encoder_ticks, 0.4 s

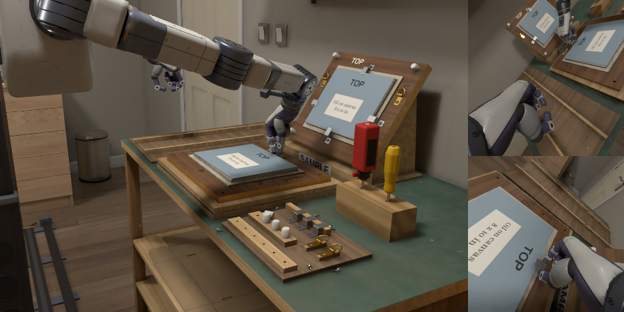R joints 69 4 -77 31 97 -69 -70, 649 -36 74, -5 -18 -98, 0 98 -18, 5, tips 15 33 124, 16 62 126, 7 44 69, -10 41 61, -22 40 55. L joints 9 80 -20 125 67 -51 15, 451 322 203, 0 0 -100, -90 43 0, 5, tips 18 -33 106, 18 -61 108, 6 -43 74, -10 -40 66, -22 -39 60. Torso joints 820. Base. Camera -100 -1201 493, 44 85 -30, 89 -46 0
2830,2091,1167,2396,3147,1261,1251,5,15,33,124,16,62,126,7,44,69,-10,41,61,-22,40,55,2154,2963,1819,3465,2814,1470,2219,5,18,-33,106,18,-61,108,6,-43,74,-10,-40,66,-22,-39,60,820,0,0,2048

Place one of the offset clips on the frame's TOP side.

2811,2111,1209,2395,3181,1265,1199,0,16,37,123,16,57,125,7,44,69,-10,41,61,-21,40,55,2154,2964,1819,3465,2815,1471,2219,5,18,-32,106,18,-61,107,6,-44,74,-10,-40,66,-21,-40,60,820,0,0,2048
